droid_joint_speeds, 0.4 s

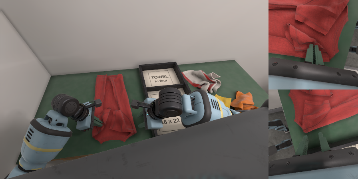R joints 43 40 -53 133 44 -86 -12, 339 -105 887, 21 34 -91, 97 -17 16, 32. L joints 37 17 -34 104 46 -99 -53, 403 82 825, -5 -36 -93, -99 13 0, 3. Torso joints 483. Base. Head -15 52. Camera 131 -19 1398, 59 -16 -79, -26 -97 0

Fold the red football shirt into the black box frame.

[0.00, 0.00, 0.00, 0.00, 0.00, 0.00, 0.00, 0.71, 0.03, -0.06, -0.05, 0.00, -0.03, -0.02, 0.07, 1.00, 0.000, 0.000, 0.000, 0.000, 0.00, 0.00]
